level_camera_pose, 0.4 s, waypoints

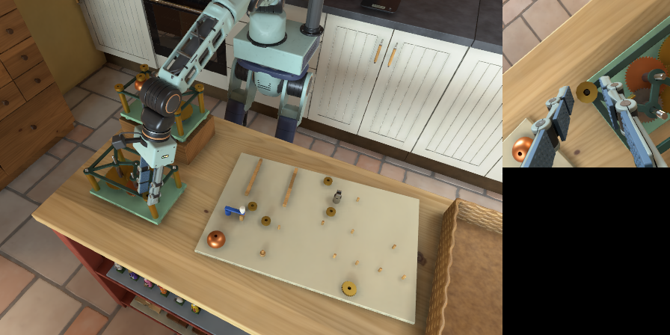R -260 740 521, -26 94 -22, -65 0 76, 38. Base. Camera 1703, 1 77 63, 100 -1 0
R435685380474594478435500576038 B500500500

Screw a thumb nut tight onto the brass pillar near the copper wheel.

R434685381500594466400500500038
